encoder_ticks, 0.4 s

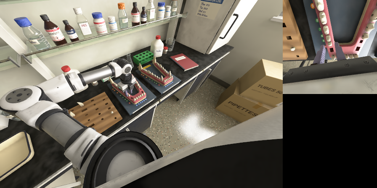R joints -49 99 95 120 85 82 82, 656 -80 88, 0 0 -100, 46 -89 0, 30. Torso joints 626. Base. Camera 240 -25 610, 57 -21 -79, -34 -94 0
1496,3174,3124,3408,3010,2977,2982,30,626,0,0,2048

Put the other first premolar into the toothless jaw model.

1427,3191,3112,3453,2996,2970,2816,30,626,0,0,2048
